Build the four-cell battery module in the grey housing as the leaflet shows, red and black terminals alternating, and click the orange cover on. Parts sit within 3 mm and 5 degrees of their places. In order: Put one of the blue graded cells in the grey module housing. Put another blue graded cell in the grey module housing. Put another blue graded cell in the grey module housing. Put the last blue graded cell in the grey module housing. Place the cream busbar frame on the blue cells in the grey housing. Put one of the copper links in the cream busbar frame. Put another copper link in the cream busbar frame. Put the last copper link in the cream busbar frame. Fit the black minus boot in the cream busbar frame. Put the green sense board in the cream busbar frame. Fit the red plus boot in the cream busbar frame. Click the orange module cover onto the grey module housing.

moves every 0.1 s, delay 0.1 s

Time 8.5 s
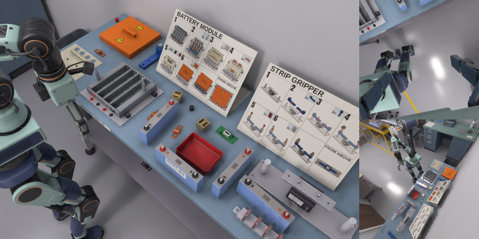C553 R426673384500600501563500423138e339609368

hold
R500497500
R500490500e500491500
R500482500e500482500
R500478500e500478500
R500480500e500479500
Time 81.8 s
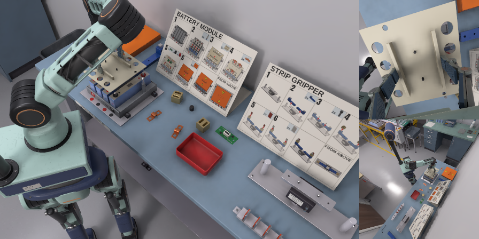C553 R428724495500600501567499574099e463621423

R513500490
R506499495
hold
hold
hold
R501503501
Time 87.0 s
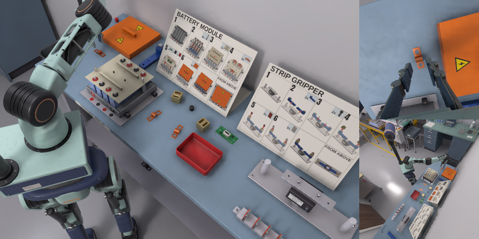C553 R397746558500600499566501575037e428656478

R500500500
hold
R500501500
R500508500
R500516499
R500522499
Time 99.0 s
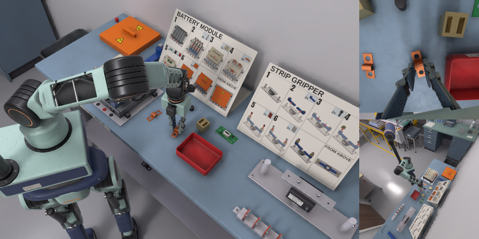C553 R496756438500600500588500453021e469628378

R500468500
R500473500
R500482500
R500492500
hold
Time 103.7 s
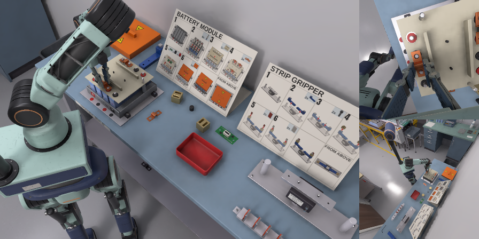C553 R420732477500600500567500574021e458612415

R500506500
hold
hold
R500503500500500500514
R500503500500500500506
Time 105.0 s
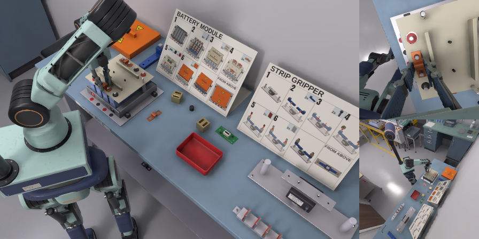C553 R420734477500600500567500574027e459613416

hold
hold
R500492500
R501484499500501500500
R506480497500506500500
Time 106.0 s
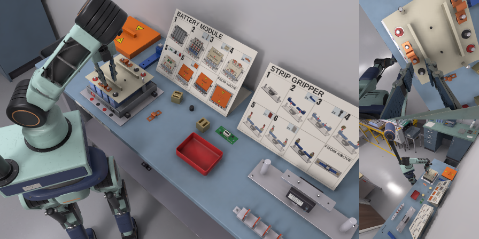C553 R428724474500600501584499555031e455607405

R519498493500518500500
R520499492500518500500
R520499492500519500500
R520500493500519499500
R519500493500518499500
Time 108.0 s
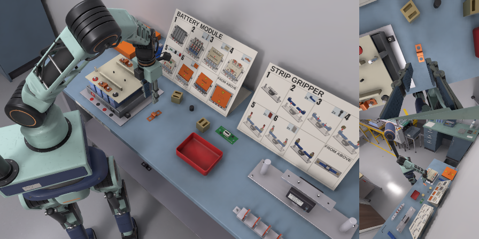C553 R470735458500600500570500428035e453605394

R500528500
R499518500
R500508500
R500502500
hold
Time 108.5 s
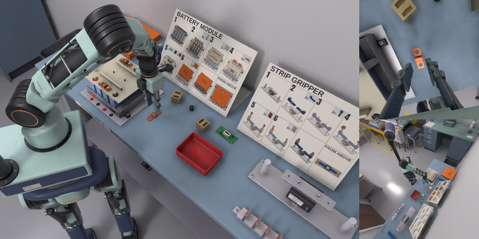C553 R471746458500600500569500427035e460611399

hold
R500508500e507508498
R500517500e515517497
R500522500500501500500e518522498
R500523500e517523499
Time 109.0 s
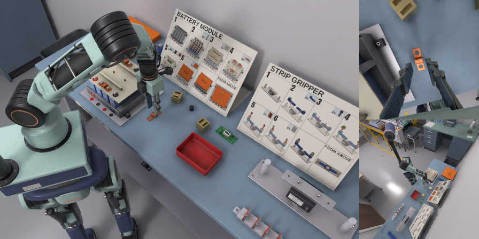C553 R471750458500600500568500427035e463615399

R499520500e514520499
R499515500e510515499
R500507500
hold
R500500500
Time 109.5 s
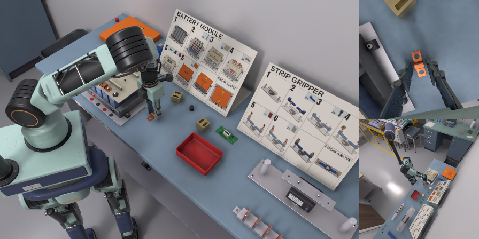C553 R471758458500600500568500427035e470624398

R500500500500500500478
hold
hold
hold
hold
hold
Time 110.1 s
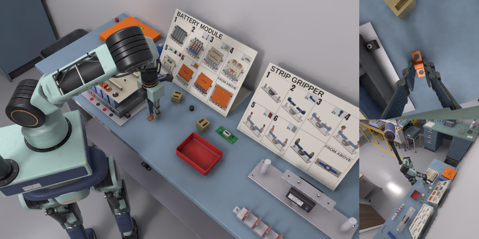C553 R471758458500600500568500427021e470624398

R500498500
R500490500
R500481500
R500472500
R500468500
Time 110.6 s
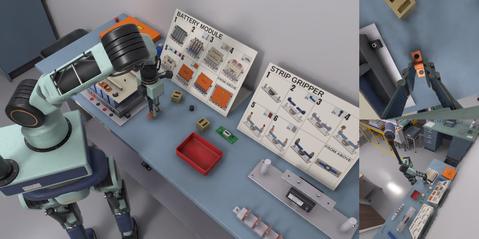C553 R471752458500600500568500427021e468621397

R500473500
R500483500
R501491500
hold
R500500500
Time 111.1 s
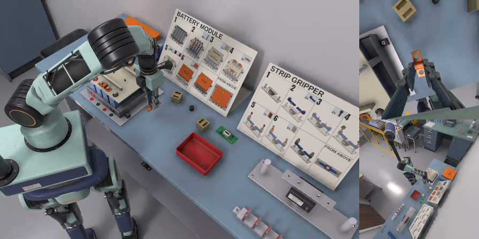C553 R471742458500600500568500427021e463615392

hold
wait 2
R500490501500501500500
R499480503500503500500
R497471507500507500500
R496467512500512500500
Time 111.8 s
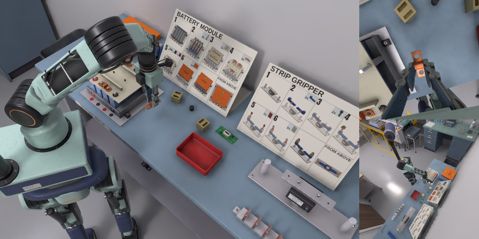C553 R471738459500600500567500425021e461612391

R495473515500516500500
R493481517500518500500
R494488517500517500500
R494491517500517500500
R494493517500518500500
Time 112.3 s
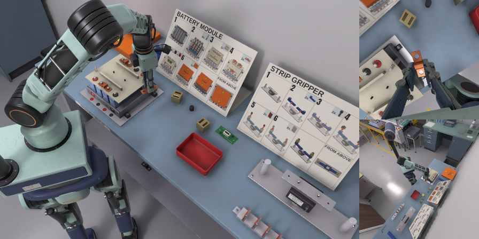C553 R468725467500600500543500410021e454605395

R494496517500518500500
R494497516501518500500
R494498516501518500500
R493499517501517500500
R493500518500517500500
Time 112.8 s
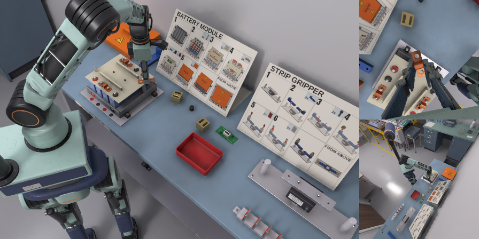C553 R464723476500600500510500400021e451603404

R494500517500518500500
R494500516500518500500
R493500517501518499500
R493500517501518499500
R494499517501517500500
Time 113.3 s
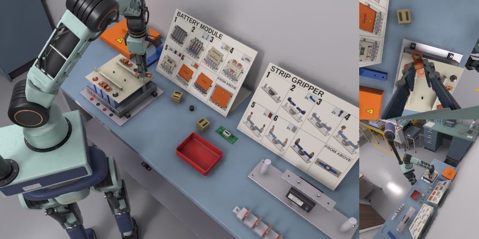C553 R460723485500600500476500403021e450603413

R494499517500517500500
R494500516500518500500e500504513
R493500517501517500500e504507511
R495500515501515500500e502505510
R496500512500513500500e499503510
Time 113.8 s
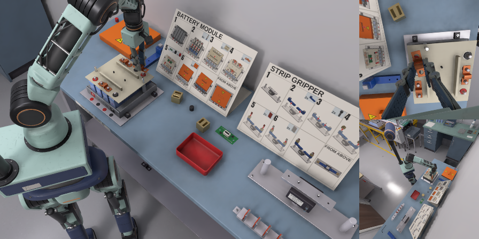C553 R457723494500600500445500416021e449605420

R496500509500509500500e500503506
R497500505500506500500e502503503
Re502502501
R500500501
hold
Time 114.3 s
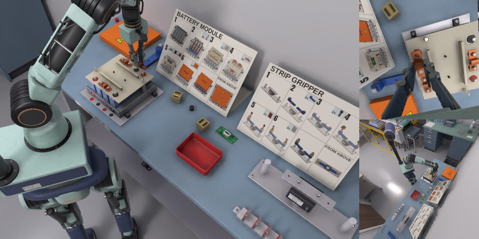C553 R455723498500600500433500426021e450607424

hold
R499503501
R499507501
R499510501
R499512501
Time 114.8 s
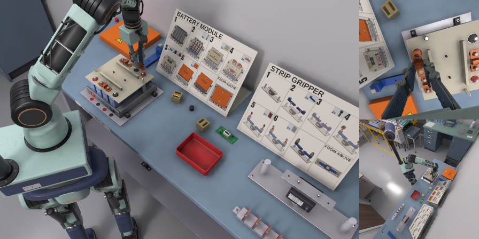C553 R455725499500600500433500426021e450608424

R499511500501500500500
R499510500
R500508500
R500507500e507507500
R500507500e510509499
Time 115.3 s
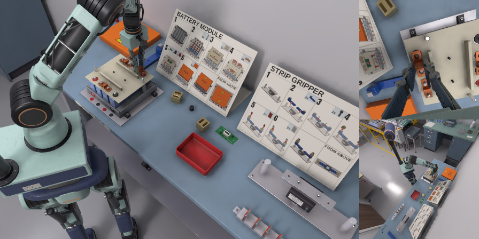C553 R455730499500600501433500426021e452610426

R500507500e508508500
R500507500
R501506500
hold
hold
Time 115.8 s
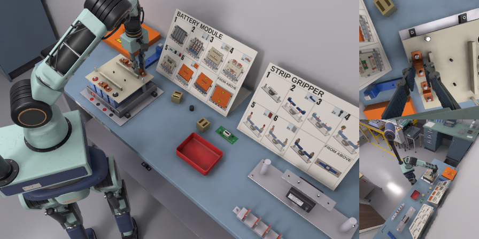C553 R455733499500600501433500426021e455613426

R500501500500500500514
R500501500500500500506
hold
hold
hold
hold
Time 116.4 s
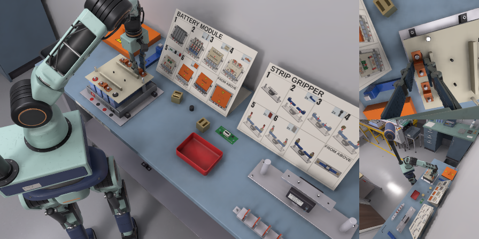C553 R455734499500600500433500426027e455613426

R500493500
R501485500
R508479495
R517479490500500500504
R530483483
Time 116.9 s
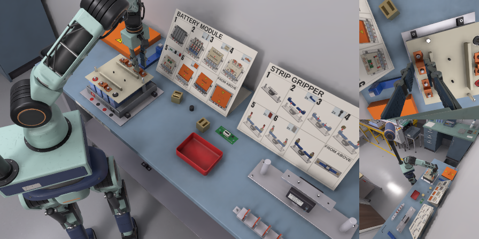C553 R457727498500600501433500426027e454611424

R539490478
R543495475
R543499475499500500500
R544501474
R544501475
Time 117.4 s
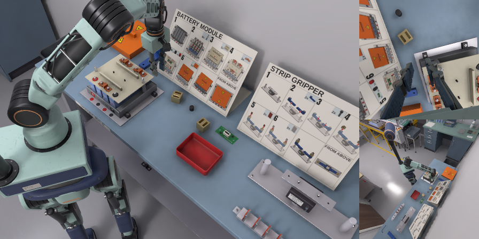C553 R479723485500600501433500426031e458611411

R543500475
R543501475500500500504
R542504475
R540511476499500499500
R533524481499500499497
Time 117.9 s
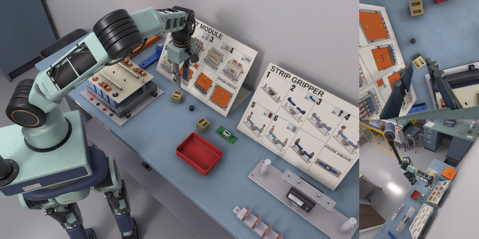C553 R502724472499600501433500426035e464616402

R524535487e520529492
R513538493e518529494
R504534497e512520500
R500525501
R499517501
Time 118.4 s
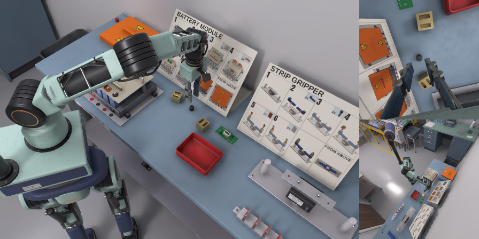C553 R511742467499600500433499426032e473629399

R500509500
hold
hold
hold
hold
R499508500
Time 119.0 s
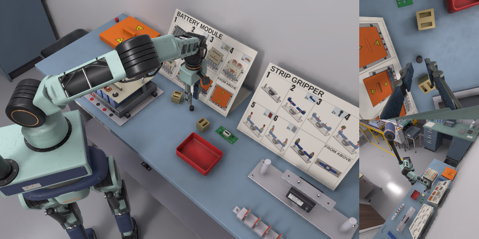C553 R511745467500600500433500426032e474631400

R499516501e506513499
R499522501e509520497
R500523501e508519500
R499519501e505512502
R499513501
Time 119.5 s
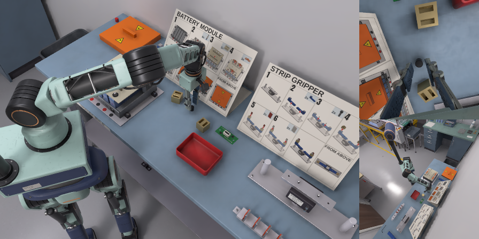C553 R511754467500600500433500426032e477638400

R499507500
hold
R500500500
R501500500500500500479
hold
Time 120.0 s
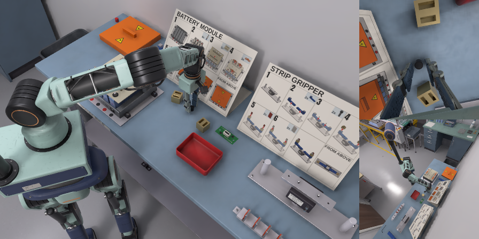C553 R510757467500600500433500426032e478640401

R500500500
hold
hold
hold
R500498500
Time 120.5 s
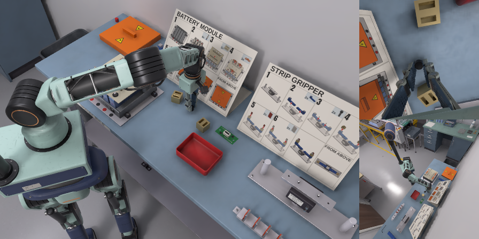C553 R511757467500600500433500426019e478640401

R500490500
R500481500
R500472500
R499468500500500500500
R500473500
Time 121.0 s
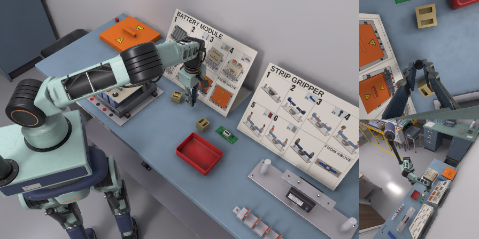C553 R511748467500600500433500426019e476636399

R500482500
R501491500
hold
hold
hold
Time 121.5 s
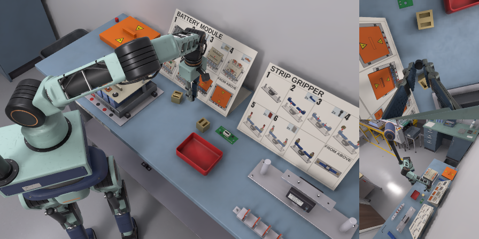C553 R511741467500600500433500426019e474631398

hold
R499490500
R496478500
R488465500
R478461500
R464468500
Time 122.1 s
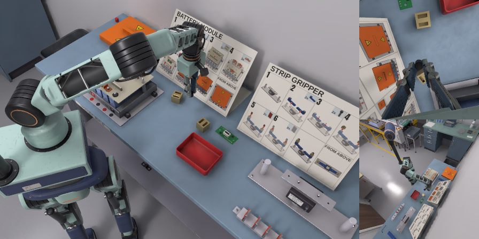C553 R508732468500600500433501426019e471625396

R453479500
R447489500
R445496500
R444500500e482482498
R445500500
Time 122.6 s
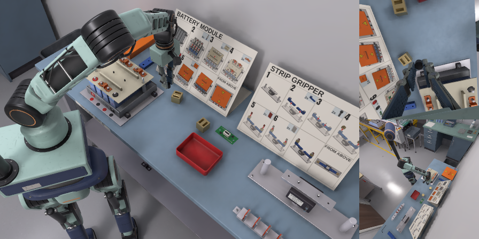C553 R483721467501600500433501426019e459610394

R444500500
R444500500
R445500500
R446500500
R451500500501501501500
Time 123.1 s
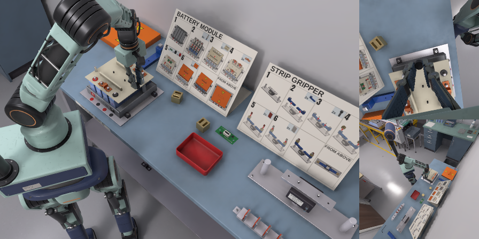C553 R453721467501600500433501426019e447599396

R458500500e487491506
R470500500500500501500e493495505
R481500501
R490500501
hold
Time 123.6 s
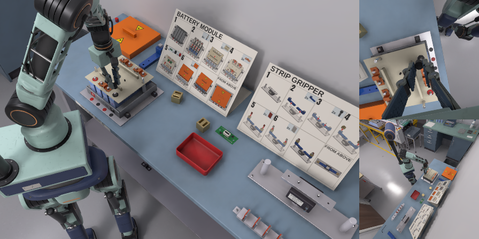C553 R433722467501600500432501426019e439594400

hold
hold
R500504500
R500509499
R500512499
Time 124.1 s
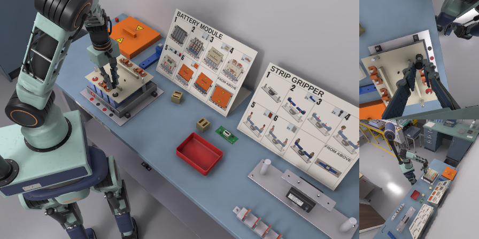C553 R432722467500600500432500426019e439594401

R500512500
R500511500
R500509500
R500507500
R500507499
